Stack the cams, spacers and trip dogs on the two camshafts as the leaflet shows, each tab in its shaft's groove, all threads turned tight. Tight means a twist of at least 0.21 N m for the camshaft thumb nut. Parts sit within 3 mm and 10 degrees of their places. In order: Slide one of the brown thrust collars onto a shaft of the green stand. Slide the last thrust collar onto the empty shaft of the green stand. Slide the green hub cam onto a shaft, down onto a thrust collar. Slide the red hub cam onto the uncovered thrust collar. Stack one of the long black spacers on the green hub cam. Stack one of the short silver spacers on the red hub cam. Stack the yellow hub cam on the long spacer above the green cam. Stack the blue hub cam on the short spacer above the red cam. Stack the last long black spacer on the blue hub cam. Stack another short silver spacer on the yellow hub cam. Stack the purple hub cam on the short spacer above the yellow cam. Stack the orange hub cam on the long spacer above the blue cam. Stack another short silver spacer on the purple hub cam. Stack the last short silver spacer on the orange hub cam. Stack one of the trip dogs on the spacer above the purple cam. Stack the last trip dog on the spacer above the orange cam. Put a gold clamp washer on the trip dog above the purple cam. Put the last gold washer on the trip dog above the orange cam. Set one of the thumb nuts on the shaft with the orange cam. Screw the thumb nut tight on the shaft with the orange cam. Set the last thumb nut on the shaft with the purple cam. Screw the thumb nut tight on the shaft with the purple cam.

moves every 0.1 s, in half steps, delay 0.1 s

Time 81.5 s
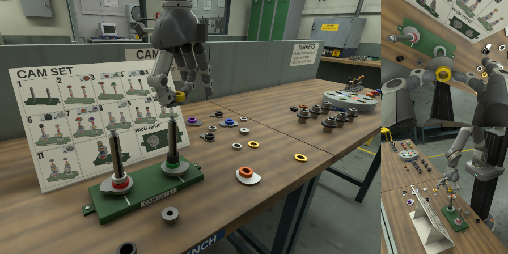C526 R492536364502600502549498587035t500470657i530594676m500529661r470600675e578431334

R492512494499500502500
hold
hold
hold
R500514500502500501500
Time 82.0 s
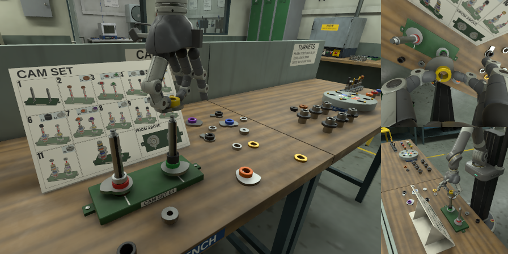C526 R491538363501600501549499587035t500470657i530594676m500529661r470600675e578432334

R502526499507498502500
R502528499
R500520500
R501516502
R502514501
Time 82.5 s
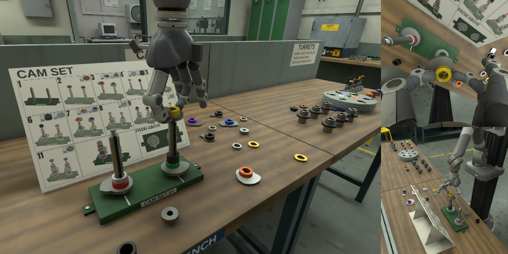C526 R491545363500600504548496588035t500470657i530594676m500529661r470600675e576432334

R502514499
R500514500
R500516500
R500518500
R500522500
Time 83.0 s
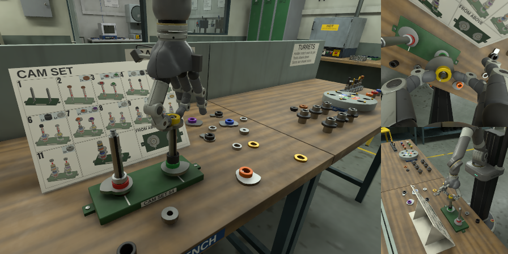C526 R491551363500600504548496588035t500470657i530594676m500529661r470600675e574434335

R502526499498500501500
R502530499
R500530500498500499500
R500538500496500499500
R500546500
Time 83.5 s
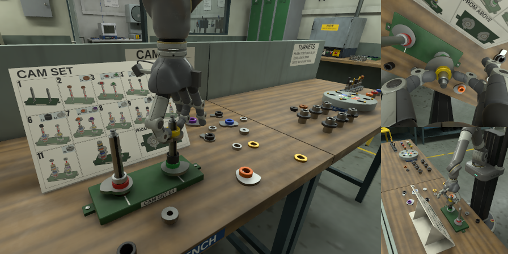C526 R491559363501600502548498588035t500470657i530594676m500529661r470600675e570437338

R502542499
R501534498
R500522500
R500516500
R502510499
